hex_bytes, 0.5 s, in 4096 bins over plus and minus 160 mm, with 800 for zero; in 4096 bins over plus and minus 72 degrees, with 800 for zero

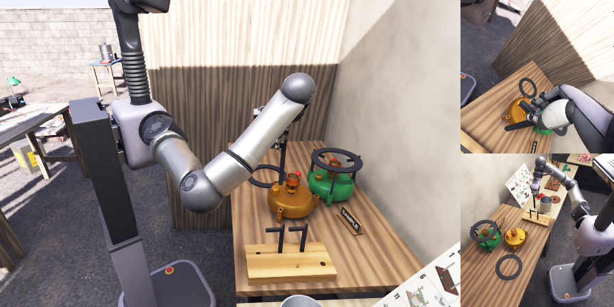R 126 313 628, -1 100 -1, -2 0 100, 1, tips 12 32 104, 21 46 105, 5 47 105, -8 36 47. Base. Camera 697, 0 48 88, 100 1 0

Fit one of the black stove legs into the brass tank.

3FBC637EA8047FD82FFFF800800800800800800800800800800800800800800800
